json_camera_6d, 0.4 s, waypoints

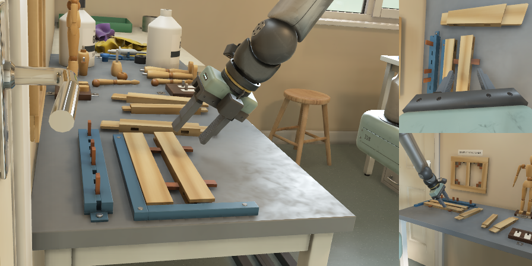R -14 -5 897, -62 67 40, 75 37 55, 56. Camera 1121, 9 -94 -32
{"arm": {"position": [-0.014, -0.005, 0.897], "rotation": [-0.223, -0.646, 0.730, 0.748, 0.367, 0.553], "gripper": 0.056}}

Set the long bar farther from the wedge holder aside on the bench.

{"arm": {"position": [-0.016, 0.000, 0.877], "rotation": [0.490, -0.251, 0.835, 0.691, 0.696, -0.196], "gripper": 0.056}}
